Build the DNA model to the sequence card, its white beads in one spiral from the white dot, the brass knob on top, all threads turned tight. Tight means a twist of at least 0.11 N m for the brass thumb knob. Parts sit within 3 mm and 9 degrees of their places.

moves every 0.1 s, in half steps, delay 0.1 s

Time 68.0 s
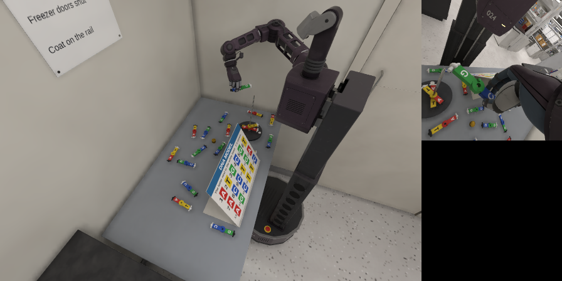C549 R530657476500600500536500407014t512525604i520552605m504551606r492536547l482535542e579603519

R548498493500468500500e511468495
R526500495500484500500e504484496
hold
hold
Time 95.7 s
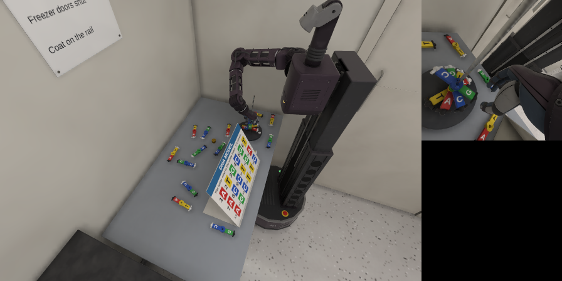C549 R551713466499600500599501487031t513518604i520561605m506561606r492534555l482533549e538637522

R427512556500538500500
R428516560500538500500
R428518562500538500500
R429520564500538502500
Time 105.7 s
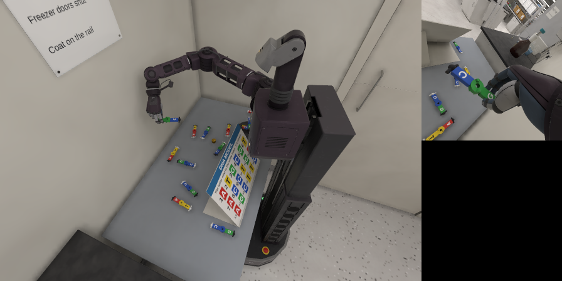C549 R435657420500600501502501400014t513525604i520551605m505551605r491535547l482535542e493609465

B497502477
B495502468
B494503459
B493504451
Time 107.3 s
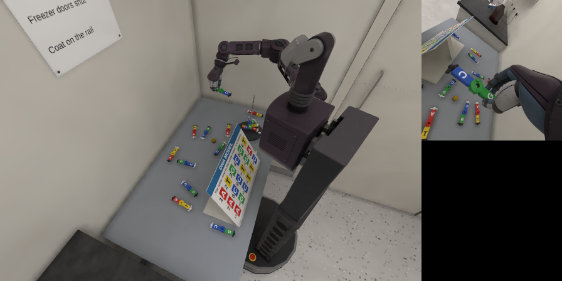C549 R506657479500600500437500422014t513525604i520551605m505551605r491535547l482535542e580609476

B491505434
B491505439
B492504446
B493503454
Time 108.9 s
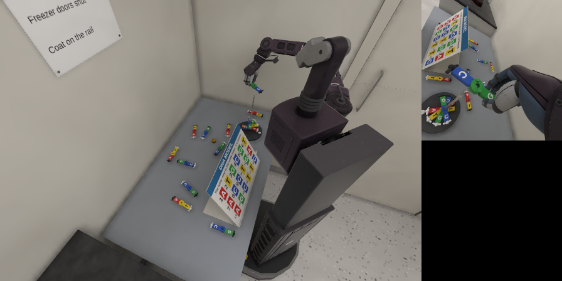C549 R550657488500600500415501447014t513525604i520551605m505551605r491535547l482535542e619609461

R504538495
R508548496
R507546498
R505528497
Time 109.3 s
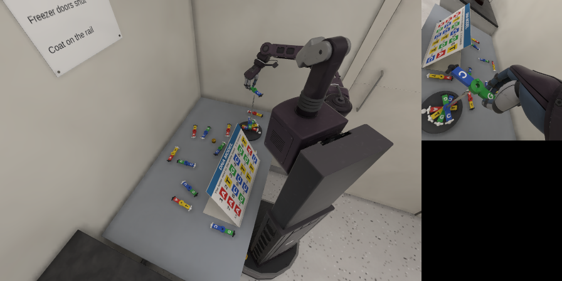C549 R551664487500600500415500447014t513525604i520551605m505551605r491535547l482535542e620613461

R501512496
hold
hold
hold
R499502497
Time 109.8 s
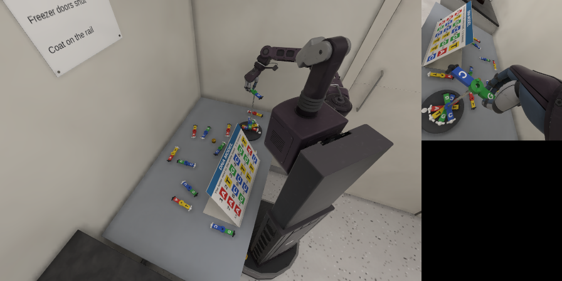C549 R552667487500600500415500447014t513525604i520551605m505551605r491535547l482535542e620615461

R497506497
R497508497
R497510495
R499512496
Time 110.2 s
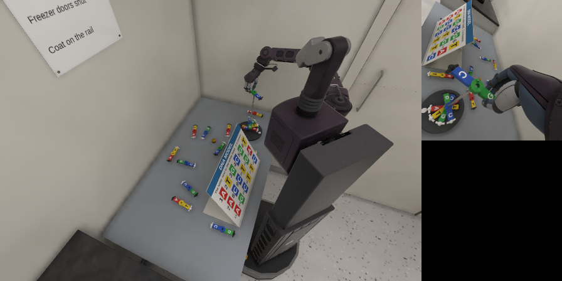C549 R551669487500600500415500447014t513525604i520551605m505551605r491535547l482535542e620615461

R501514498
R501516498
R499518497e497506501
R497520497e496502501
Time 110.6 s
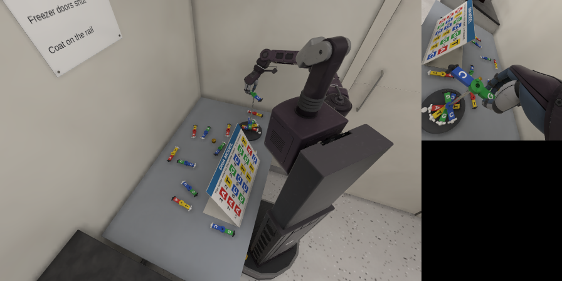C549 R551672487500600500415501447014t513525604i520551605m505551605r491535547l482535542e620617461

R497518497e498502499
R499512496e503504499
Re504506499
hold
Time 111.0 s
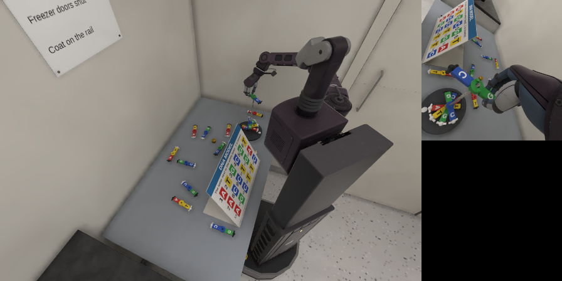C549 R551675487500600500415501447014t513525604i520551605m505551605r491535547l482535542e619618461

hold
R499498497
R499506497500502500500
R501520498
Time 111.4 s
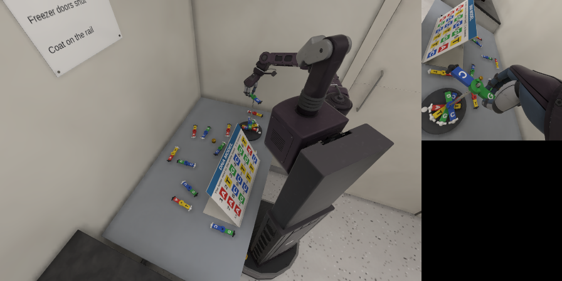C549 R551675487500600500415501447014t513525604i520551605m505551605r491535547l482535542e620618461

R501542498500504500500
R501560498
R499574497e492536500
R499578497e485538502
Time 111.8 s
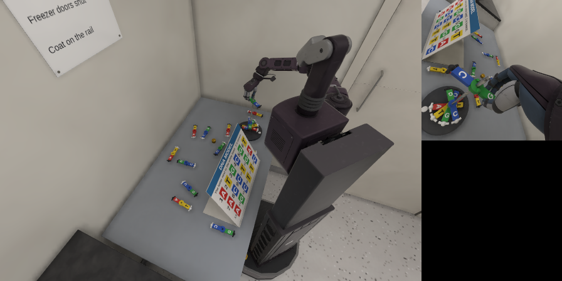C549 R552685487500600500414500449014t513525604i520551605m505551605r491535547l482535542e619623461

R499578497
R499576497
R499576497
R499576497
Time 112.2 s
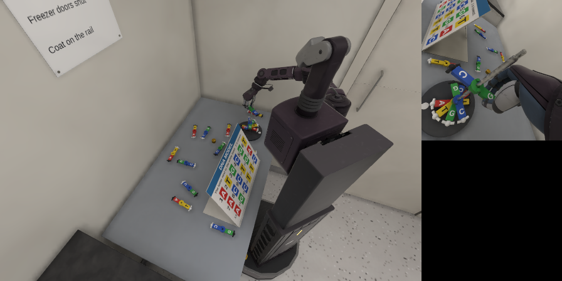C549 R552700487500600500414500449014t513525604i520551605m505551605r491535547l482535542e616631461

R499578497
R499578497e473546492
R501568498e473540492
R501554498
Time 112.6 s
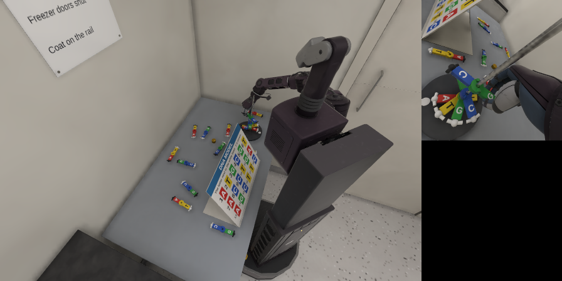C549 R551716487500600500414500449014t513525604i520551605m505551605r491535547l482535542e611641460

R499536497
R499524497
R499514497
hold
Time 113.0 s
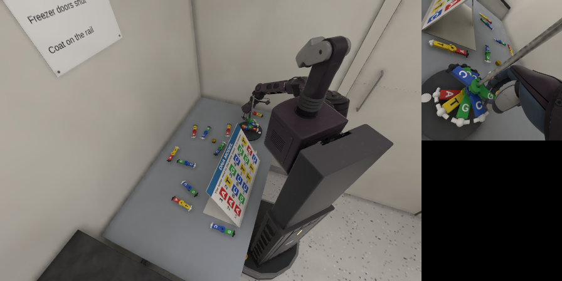C549 R552723487500600500414500449014t513525604i520551605m505551605r491535547l482535542e608647458

hold
hold
Rt501509498i499495498m500495498
Rt499500500i500499500m500499500
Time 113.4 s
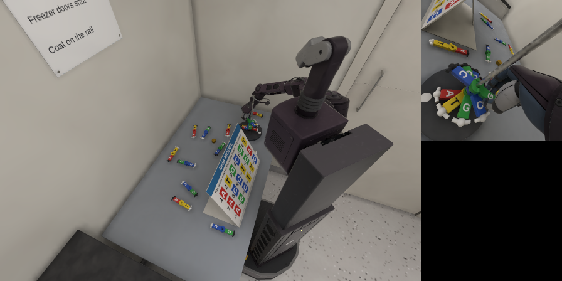C549 R552724487500600500414500449014t513525604i520551605m505551605r491535547l482535542e607648458

Rt500498500i500502500m500502500
Rt500496500i500505500m500505500
Rt500494500i500509500m500509500r500500501l500500501
Rt500494500i500508500m500508500r500499505l500498504
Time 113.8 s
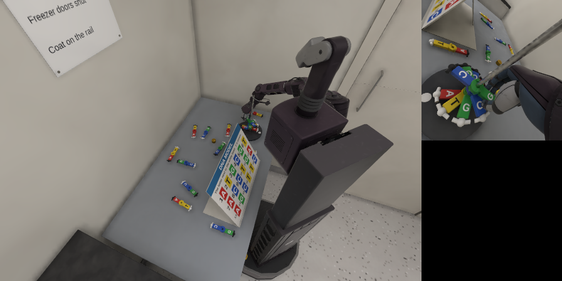C549 R552724487500600500414500449021t513521604i520554605m506554605r491535547l482535542e607647458

Rt500498500r500499504l500499503
Rl501499505
R499486497r500500502
R498462499l501499503
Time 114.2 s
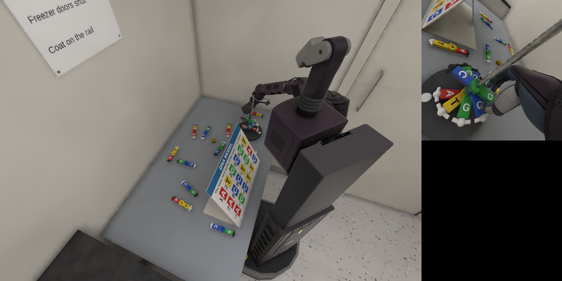C549 R552724487500600500414500449031t513518604i520561605m506561605r491534551l482533547e607647458

R490438514r500500502l500499502
R474424538r500500502l500500501
R455418549500498500500l500500501
R441414542500496500500r500500502e421464505
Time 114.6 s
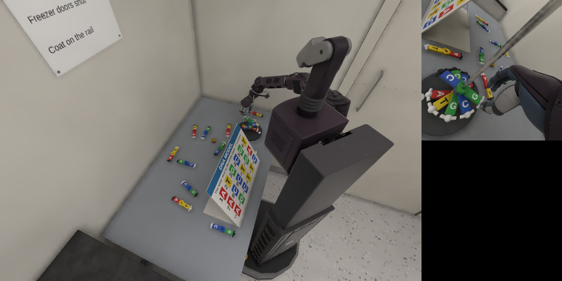C549 R549712492500600500414500449031t513518604i520561605m506561605r491534554l482533549e607642460

R435410522500494500500e425458504
R432404504502492501500e441452503
R431406487500490500500e449454497
R431414474500486500500e449458495
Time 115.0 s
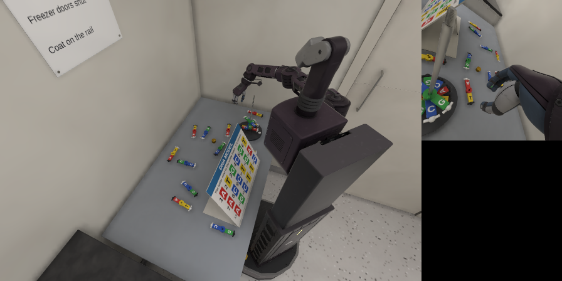C549 R536694497500600501416500445031t513518604i520561605m506561605r491534555l482533550e593634461

R430436457500480500500e450466493
R430468436500470500500
R439508420500464500500
R451542416500462500500
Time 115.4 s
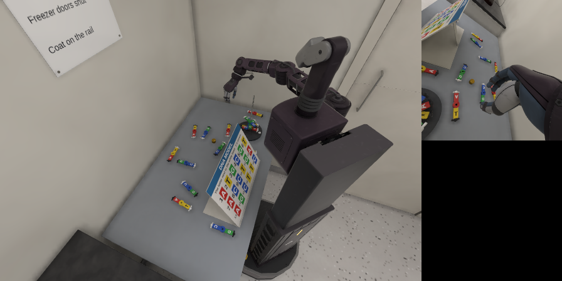C549 R522683487500600500427500432031t513518604i520561605m506561605r491534555l482533550e583627459

R463562415500462500500
R472574416500462500500
R476580415500462500500
R477582418500464500500e464542474
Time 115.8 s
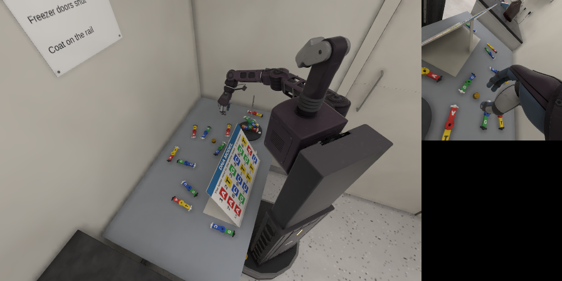C549 R515696471500600500447500415031t513518604i520561605m506561605r491534555l482533550e577633456

R479582418500464500500e459544471
R481582421500464500500
R488584419500466500500
R500582420500468500500e480560464
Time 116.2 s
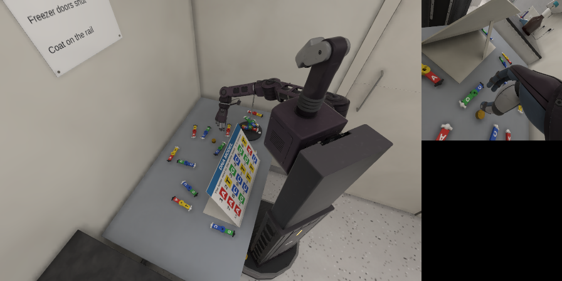C549 R511713455500600500470500405031t513518604i520561605m506561605r491534555l482533550e569643451

R523578427500474500500e512558481
R550572440500482500500
R577558461502494501500
R599542478500506500500
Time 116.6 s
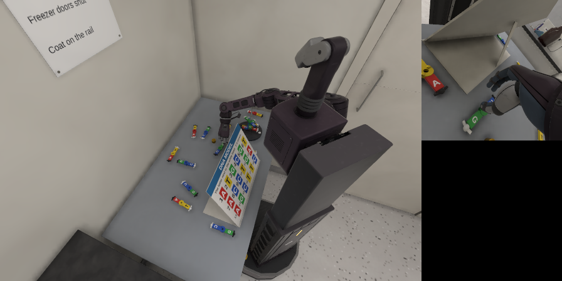C549 R517728442500600500485500401031t513518604i520561605m506561605r491534555l482533550e571654447

R599526491500512500500
R585516495500512500500e592498527
R556510496500508500500e558496516
R526504498e525496508
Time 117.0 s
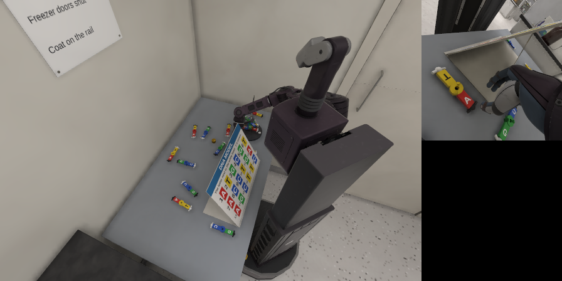C549 R535734440500600501479501402031t513518604i520561605m506561605r491534555l482533550e590656453

hold
hold
hold
R506510502500510500500
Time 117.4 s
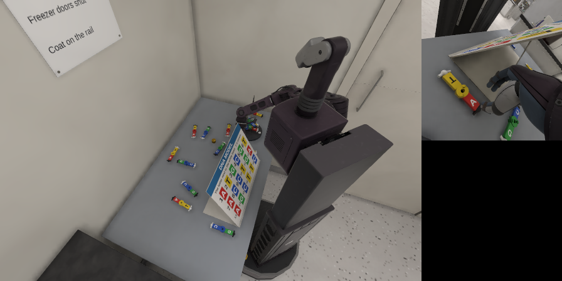C549 R537734440500600501478501402031t513518604i520561605m506561605r491534555l482533550e594655454

R511520505500520500500
R517524507500526500500
R514524509500524500500
R509532505500516500500
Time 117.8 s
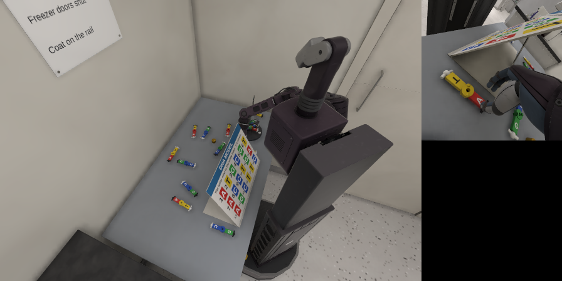C549 R539738442500600500465501406031t513518604i520561605m506561605r491534555l482533550e597657454

R502538501
R499534497
R499524497
R501512498
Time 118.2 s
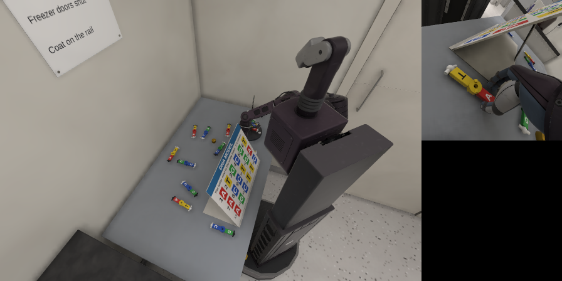C549 R540745442500600500461500408031t513518604i520561605m506561605r491534555l482533550e598662451

hold
hold
R499500497500500500500t500505500i499495500m500495500
hold
Rm500495500
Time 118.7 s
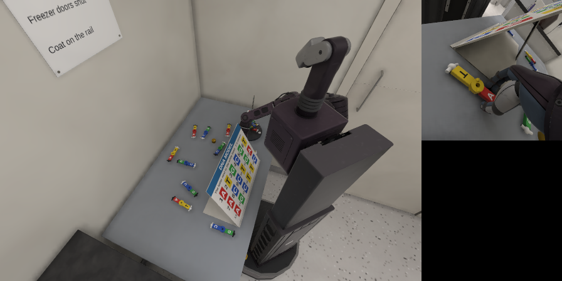C549 R540746442500600500461500408029t513519604i520560605m506560605r491534555l482533550e597663450

Rt500504500i500495500m500495500
Rt500504500i500495500m500495500
Rt500504500m500495500
Rt500502500i500495500m500495500
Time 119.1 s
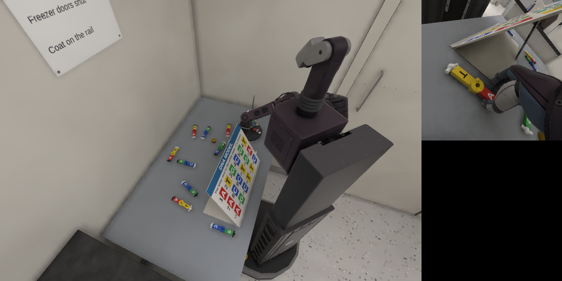C549 R540746442500600500461500408018t513523605i520554605m506554605r491534555l482533550e597663450

Rt500504499i500498499m500498499
Rt501512497i499496499m499496498r500500499l500500499
Rt502519493i499493497m499493496r500500497l501500498
Rt502521493i499492497m499492496
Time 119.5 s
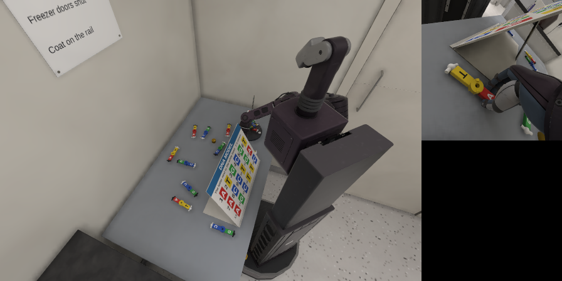C549 R540745442500600500461500408016t513523605i520552605m506552605r491534555l482533550e597663450

R499498497i499490497m500490496l501501498
R499492497r500500498l501500498
R495474496500496500500r500500498
R485454493500492500500r500500498l500500498e497470518
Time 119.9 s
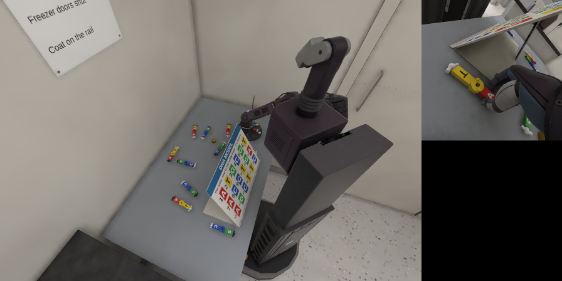C549 R540745442500600500461500408014t513525604i520552605m506552605r492534552l483533547e597663451

R449446488e467468513
R412450481500496500500r500500498l500500498e431478500
R388462478e407490482
R383470480500502500500e400494471
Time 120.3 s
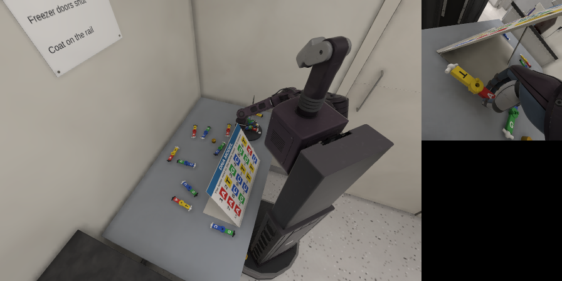C549 R531736440500600500465500406014t513525604i520552605m506552605r492534550l482533545e591657452

R391458493500512500500r500501498l500501499e413486475
R405440510500522500500e435472486
R436420532502530501500
R470410549502538501500
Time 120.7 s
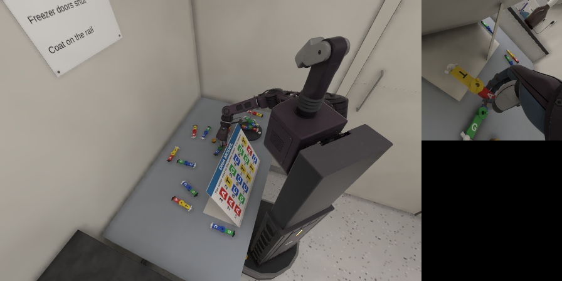C549 R510727439501600500458500409014t513525604i520552605m506552605r492534548l482534544e574655448

R500406561499542502500
R515404565499542502500e557436545
R524404566500542500500e560432542
R524406564500542500500e556436534
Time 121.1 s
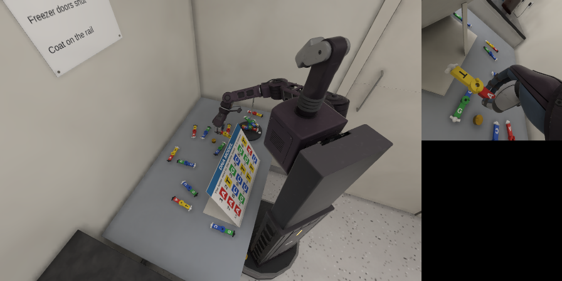C549 R507709451500600500435500424014t513525604i520552605m506552605r492535548l482534544e580643455

R526406565500542500500e556436528
R526408565500542500500e552436520
R526408565500542500500e550438515
R527408563500542500500e545438512
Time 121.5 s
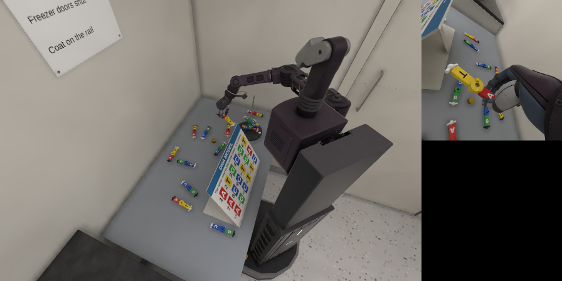C549 R512690464500600500416500446014t513525604i520552605m506552605r492535548l482534544e592630461

R525412560500542500500e540440506
R526416556500542500500
R527428548500542500500
R527438542500542500500
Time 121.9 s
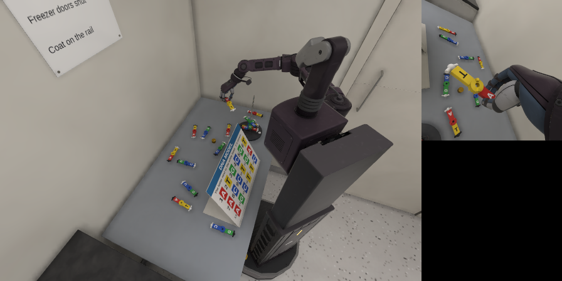C549 R518673477500600500404500473014t513525604i520552605m506552605r492534548l482534544e600618462

R526448531501540498500
R526456523501542498500
R527466515500542500500e533448489
R527476508500542500500
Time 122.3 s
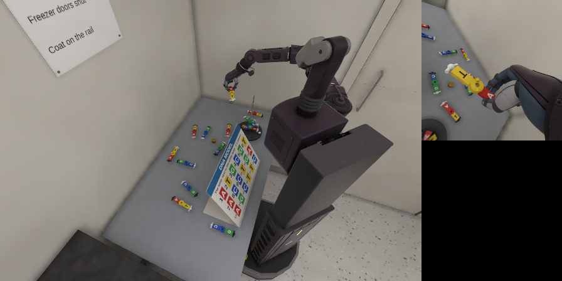C549 R523662484500600500400500501014t513525604i520552605m506552605r492534548l482534544e607609462

R529486501500542500500
R529494494500542500500
R530496492500542500500
R528496490501542498500
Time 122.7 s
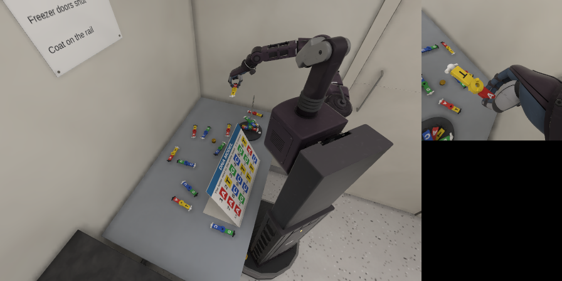C549 R529659485499600500405499530014t513525604i520552605m506552605r492534548l482534544e613599459

R528498490501542498500e518476489
R526498489500542500500
R528498492500544500500
R528496492498544499500
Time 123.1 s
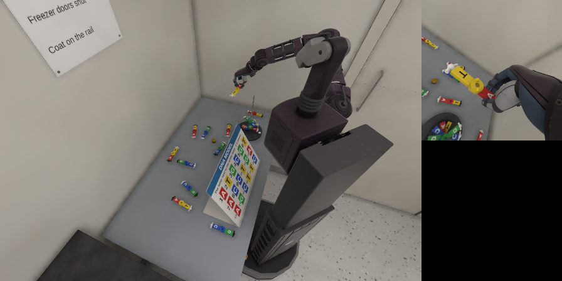C549 R535659484500600501417500556014t513525604i520552605m506552605r492535548l482534544e617593456

R528498490498544499500e515502498
R528498490500542500500e518510502
R530498492500542500500
R528498492500542500500
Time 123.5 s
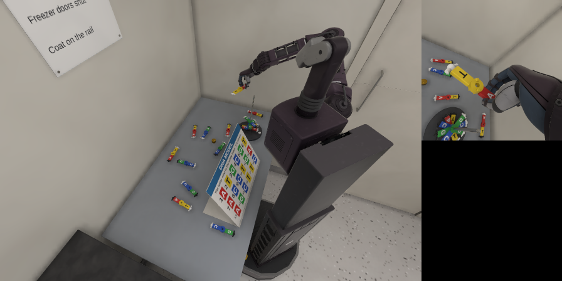C549 R541658483500600500437500578014t513525604i520552605m506552605r492534548l482534544e620593456

R528498492501542498500
R528498490501542498500
R528498490501542498500
R528498490500542500500e494484494
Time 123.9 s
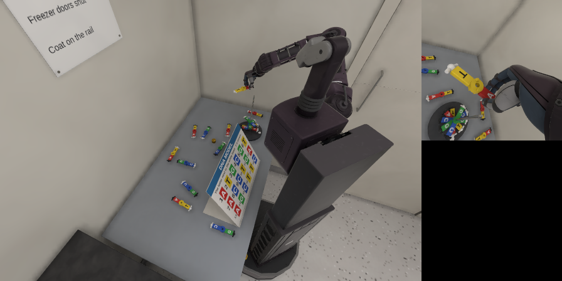C549 R547658482500600500463500593014t513525604i520552605m506552605r492535548l482534544e620592455

R528498492500542500500e488476492
R528498492500542500500e488478492
R526498491499542497500e485480493
R528498490499542497500e481472488
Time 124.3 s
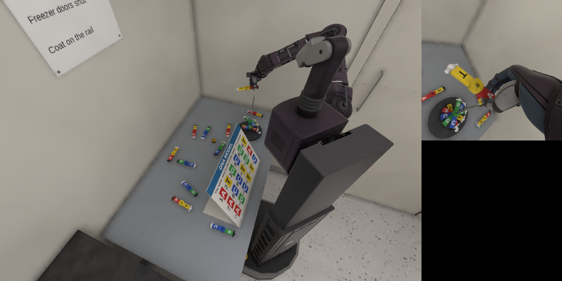C549 R553658480499600500491500600014t513525604i520552605m506552605r492534548l482534544e619588454

R528498490501542498500e477468487
R528502490501542498500e474464483
R528512492500542500500e471470487
R525522493500538500500e474488496
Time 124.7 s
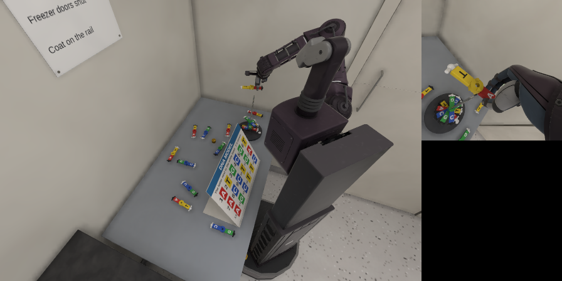C549 R559658479500600500520500598014t513525604i520552605m506552605r492534548l482534544e614582452

R516540495500526500500e478512510
R508552496
R501538498501504498500
R499516497
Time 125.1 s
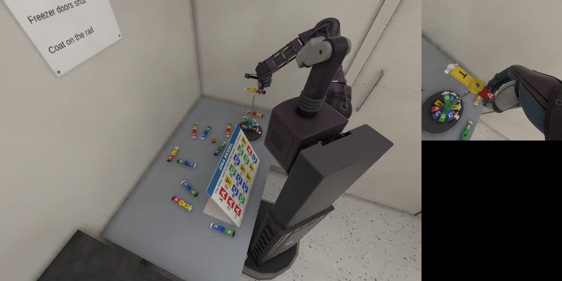C549 R563666478500600500539500592014t513525604i520552605m506552605r492534548l482534544e609584453

hold
hold
hold
R501502498
